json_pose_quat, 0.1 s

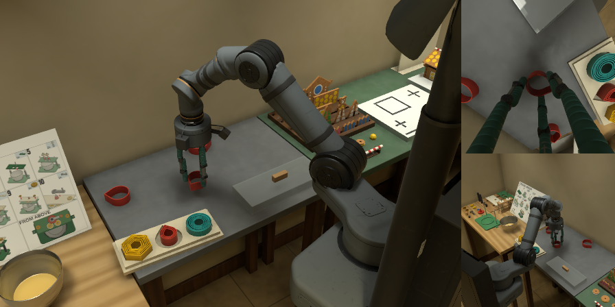R 609 48 65, 0 0 -100, -99 13 0, 52. Base. Camera -233 677 944, 59 -53 -61, -68 -73 -2
{"arm": {"position": [0.609, 0.048, 0.065], "rotation": [0.000, -0.659, 0.752, 0.003], "gripper": 0.052}, "base": [0.000, 0.000, 0.000]}

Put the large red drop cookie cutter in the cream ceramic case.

{"arm": {"position": [0.598, 0.068, 0.076], "rotation": [0.001, -0.566, 0.825, 0.003], "gripper": 0.050}}
